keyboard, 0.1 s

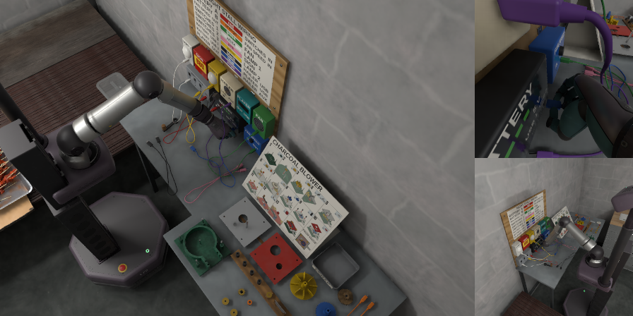R -2 1600 1066, 45 83 33, 59 0 -81, 2, tips 17 36 106, 18 62 108, 7 43 67, -10 40 60, -21 39 54. Base. Camera 1634, 1 87 50, 100 -1 0

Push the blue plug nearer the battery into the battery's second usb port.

> d1 w1 x2 little 0 0 -1
